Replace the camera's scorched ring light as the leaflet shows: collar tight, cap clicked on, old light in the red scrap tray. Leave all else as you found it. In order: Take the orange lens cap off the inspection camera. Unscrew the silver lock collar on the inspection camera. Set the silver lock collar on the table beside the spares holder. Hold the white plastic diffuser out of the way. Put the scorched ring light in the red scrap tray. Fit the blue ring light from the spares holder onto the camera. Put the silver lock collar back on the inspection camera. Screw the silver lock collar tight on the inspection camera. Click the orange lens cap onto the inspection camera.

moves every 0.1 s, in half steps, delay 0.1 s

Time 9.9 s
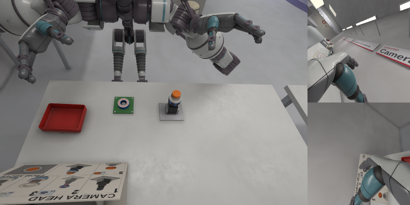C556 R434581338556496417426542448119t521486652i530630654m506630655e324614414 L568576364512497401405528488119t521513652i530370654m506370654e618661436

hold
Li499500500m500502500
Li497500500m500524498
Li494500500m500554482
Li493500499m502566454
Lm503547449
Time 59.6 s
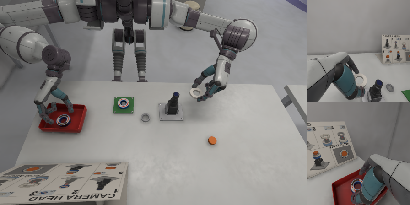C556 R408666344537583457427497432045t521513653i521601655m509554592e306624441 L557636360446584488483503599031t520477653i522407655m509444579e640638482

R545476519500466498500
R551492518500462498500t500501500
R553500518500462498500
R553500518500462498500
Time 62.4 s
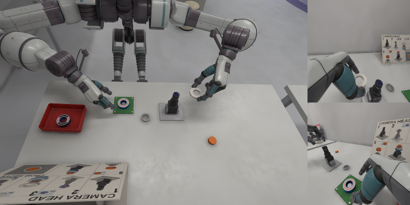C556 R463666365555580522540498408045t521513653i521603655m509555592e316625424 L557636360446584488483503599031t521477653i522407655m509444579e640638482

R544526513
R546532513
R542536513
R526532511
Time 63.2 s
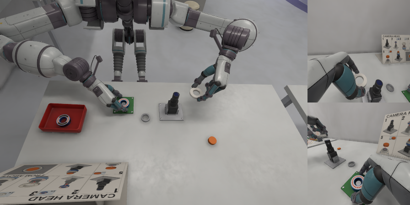C556 R473675368555580522540498408046t521513653i521603655m509555592e322630416 L557636360446584488483503599031t521477653i522407655m509444579e640638482

hold
Rt500504500i500497500
Rt500505500i500495500
Rt500505500
Rt500504500i500495500
Rt500504500i500495500
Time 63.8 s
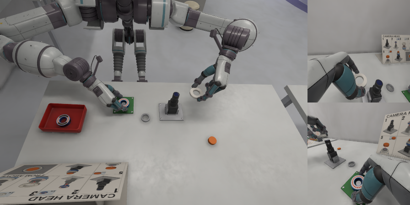C556 R473675368555580522540498408039t521517653i521599655m509555592e322629416 L557636360446584488483503599031t521477653i522407655m509444579e640638482

Rt500504500i500495500
Rt500504500i501494500
Rt500499500i500499500
Rt501505499i501493499m500500499
Rt501512498i501488498m500499496
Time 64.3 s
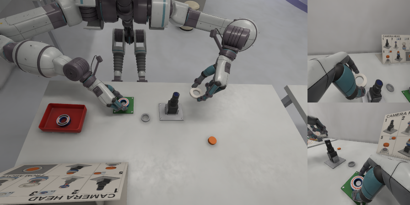C556 R473675368555580522540498408035t521519653i521594655m509555592e322629416 L557636360446584488483503599031t521477653i522407655m509444579e640638482

Rt501517497i502484497
Rt501516498m500500496
R500494502t501517498i502483497m500500496
R500484502m500500496
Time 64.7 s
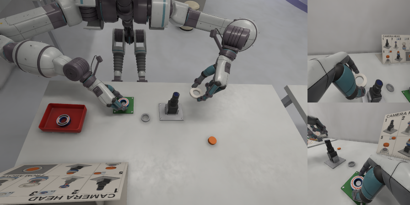C556 R473675368555580522540498408032t521521653i522593654m509554588e322629416 L557636360446584488483503599031t521477653i522407655m509444579e640638482

R506466500500502500500m500500496e504482494
R516446498500506500500m500500496e512472484
R534432497500512500500e525468469 Lt500483497
R556428496500518500500m500500497e546470447
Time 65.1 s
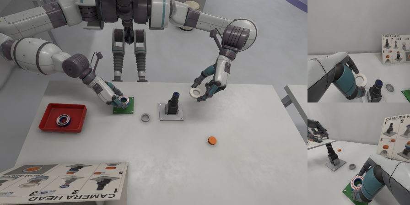C556 R474669368556580521538497408031t521522653i522593654m509554583e323626414 L557636360446584488483503599031t521477653i522407655m509444579e640638482

R572426494500524500500e566470430
R578426492500526500500m500501498e578466424
R580424494498526500500e588456425
R582428495498526502500e598446425
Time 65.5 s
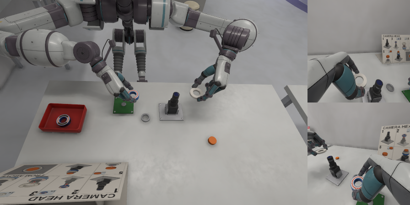C556 R489652366559580511521498402032t521522653i522593654m509555580e339617398 L558637360447584488483503599030t520477653i522407655m509444579e640638482

R586434495500528502500
R590444493500528500500
R590456491498526500500
R584472491498524500500e614462449
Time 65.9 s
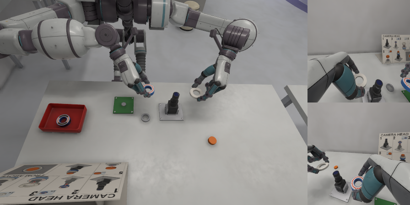C556 R507639364560580500502498400032t521522653i522593654m509555579e362608384 L557636360447584488483503599030t520477653i522407655m509444579e640638482

R568486494500518500500e593468465
R546496497500512500500
R524498497498508500500
R510500498
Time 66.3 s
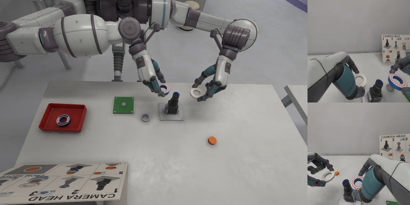C556 R520636363559580493491498400032t521522653i522593654m509555579e377603379 L558636360446584488483503599030t520477653i522407655m509444579e640638482

Lt503483497
hold
R500500500
hold
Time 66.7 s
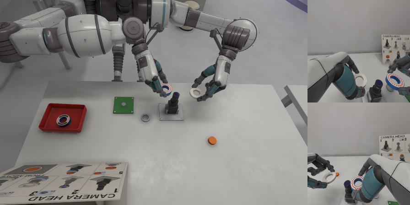C556 R520636363559580492490497401032t521522653i522593654m509555579e378603378 L557636360446584488483503599031t521477653i522407655m509444579e640638482

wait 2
R512500498
R526500497
R546500493
R558500492
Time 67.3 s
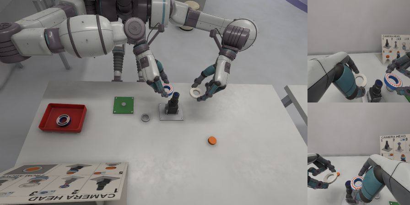C556 R523636362559580492490497401032t521522653i522593654m509555579e380603378 L557636360446584488483503599031t521477653i522407655m509444579e640638482

R552504494
R534510495
R516514496
R504516500
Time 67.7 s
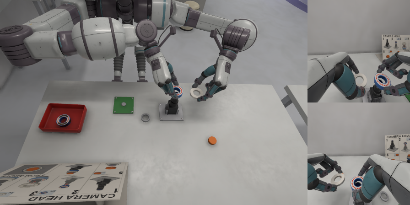C556 R533638361559581492490497401032t521522653i522593654m509555579e391604375 L558636360446584488483503599031t521477653i522407655m509444579e640638482

R500524500
R500534500
R500542500
R500542502e502516498
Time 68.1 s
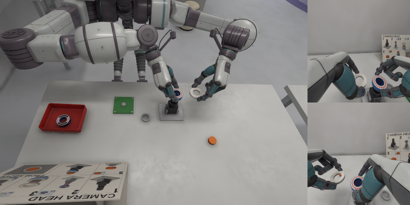C556 R533643361559580492490497401032t521522653i522593654m509555579e391608374 L557636360446584488483503599031t521477653i522407655m509444579e640638482

R500538500e500514498
R500530500t502517497m500501499
R498518500
hold
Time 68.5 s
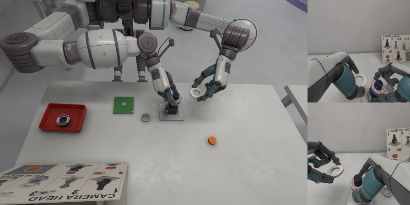C556 R534651361559580492490497401032t521522653i522593654m509556579e391611374 L557636360446584488483503599031t521477653i522407655m509444579e640638482

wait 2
Rt501513498i501487498
Rt500504500i500496500
Rt500499500i500501500
hold
Rt500499500
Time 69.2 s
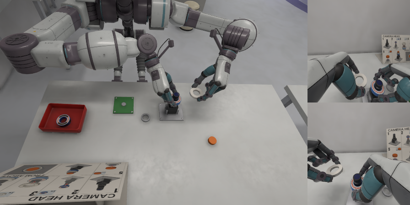C556 R533651361559580492490497401035t522520653i521595655m509556579e391611374 L557636360446584488483503599031t521477653i522407655m509444579e640638482

Ri500501500
Rt500497500i500503500
Rt500494500i500507500m500499504
Rt499495500m500498508
Ri500503500m500498509
R500498500m500500509
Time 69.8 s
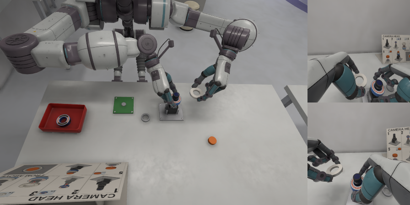C556 R533651361559580492490497401043t522515653i521601655m509554584e391611374 L557636360446584488483503599031t521477653i522407655m509444579e640638482

R494492502
R484482502m500501504
R468468501500498502500t500501500
R454458499500496504500
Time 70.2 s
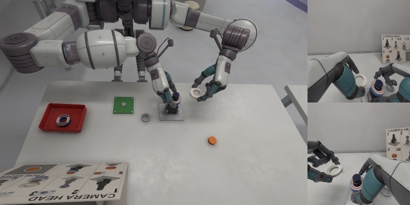C556 R531649361559580492490497401043t521514653i521601655m509555592e387609375 L558636360446584488483503599031t521477653i522407655m509444579e640638482

R444462488498488512500
R441478476495480518500
R443492468493474522500
R447500466493472522500
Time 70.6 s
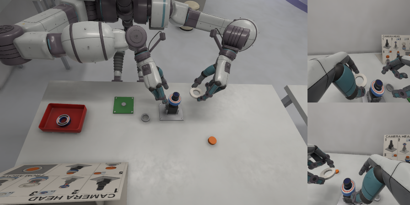C556 R520643358552585495500494400043t521515653i521601655m509555592e375604379 L557636360446584488483503599031t521477653i522407655m509444579e640638482

R453508469493472524500 L494500502
R459518473493474524500e461484519 L486500508
R463526477493474524500 L474500513
R467534481493474524500 L466500515
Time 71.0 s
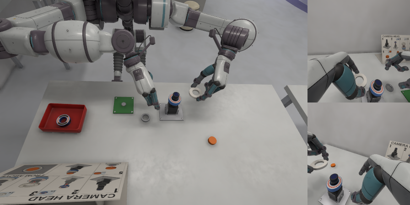C556 R510646352537593499521491403043t521515653i521601655m509555592e367601383 L556636361446584488483503599031t521477653i522407655m509444579e640638482

R471542483493474522500 L470500511
R475548483493474522500 L480500507
R476554487493474524500 L490502504
R480556491493474524500
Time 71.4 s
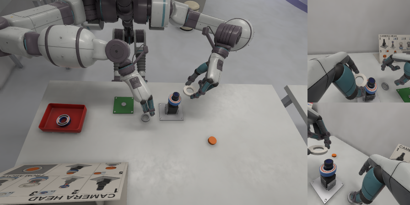C556 R503655349521598500541491409043t521515653i521601655m509555592e364603384 L550636363446584488483503599031t521477653i522407655m509444579e639640480

R480558491493474522500 L500500502
R480556491493476522500e502504498
R484544494496482516500e506500498
R492528496498488512500
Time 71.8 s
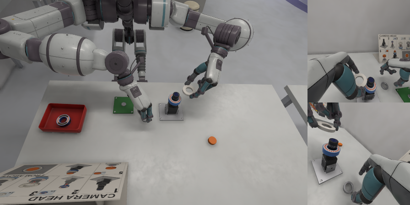C556 R498666347506600498557495418043t521515653i521601655m509555592e365604384 L550637363446584488483503599031t521477653i522407655m509444579e639640480

R496514498m500500501
R498504500500498502500
hold
hold
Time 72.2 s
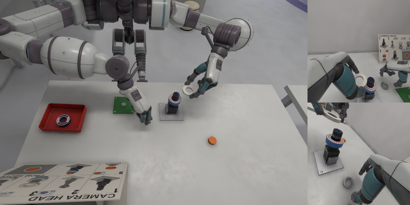C556 R497669347502600498561497421043t521515653i521601655m509555593e365604383 L550637363446584488483503599031t521477653i522407655m509444579e639640480

hold
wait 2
R508506504t500503500i500496500 L488500498
R516514510t500502500i500498500 L472502495
R525528519t500507500i500493500m500500498 L452506491
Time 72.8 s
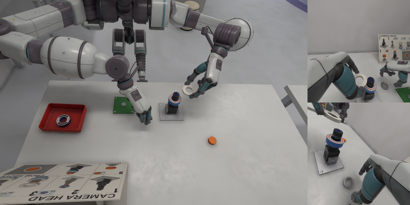C556 R498670347502600498561497421041t521516653i521599655m509555593e366605383 L548637363446584488483503599031t521477653i522407655m509444579e638642477

R527534521t500502500i500498500m500499500 L440508488
R520534515t500502500i500497500 L448512490
R510528508i500501500m500500501 L468514495
R504516504 L486516500
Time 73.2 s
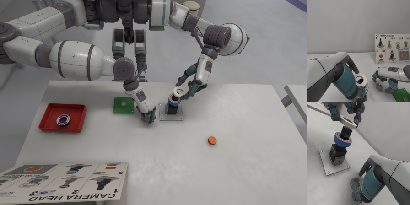C556 R502676350502600498561497421035t521519653i521596655m509554593e370608380 L538639361446584488483503599031t521477653i522407655m509444579e635650466

L496518502
R500504500 L500526500
L500532498e505498518
L500534498
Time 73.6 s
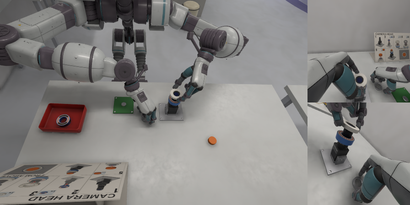C556 R503677351502600498561497421035t520520653i521596655m509554593e371608380 L537643361446584488483503599031t521477653i522407655m509444579e635650468

R500504500498500500500t502500500 L502528500
L502516500
hold
hold
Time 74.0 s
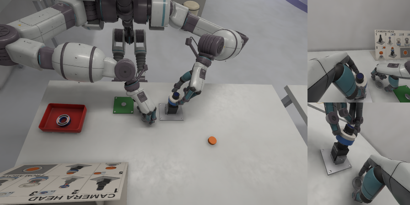C556 R503677351502600497561497421035t521520653i521596655m509554593e371608380 L537648361446584488483503599031t522477653i522407655m509444579e636650471

Rt501503500i500497500 Lt500491499i501509499
Rt501505500i500495500 L500502500t499500500i500500501
Lt500501500i500499500
Ri501495500
Rt501504500i501495500 Lt500501500i500500499
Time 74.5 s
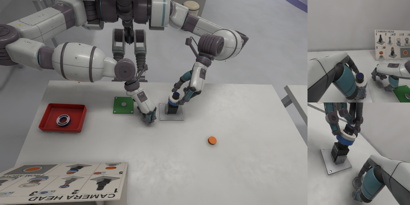C556 R503677351502600498561497421031t521522653i522591655m509554593e371608380 L537648361446584488483503599033t522478653i521405655m509444579e636650471

Ri501495500 Lt500501500
Rt500505500i500495500 Lt500505500i500496500m500500501
Rt501505500i500495500 Lt500508500i500492500m500501506
Rt500505500i500495500 Lt500506500i500494500m500502509
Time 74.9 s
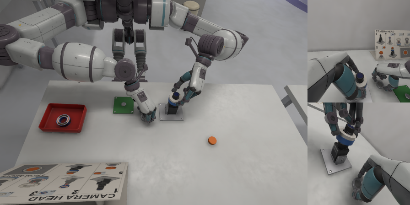C556 R503677351502600498561497421026t521523653i522585655m509554593e371608380 L537648361446584488483503599039t521483654i521401655m509445581e636650471

Rt501506500i501495500 Lt500502500i500498500m500502509
Rt501503500i500498500 Lm500500507
Rt501508499i501495499m500500497 Lm500499505
Rt501512498i501491498m500499496
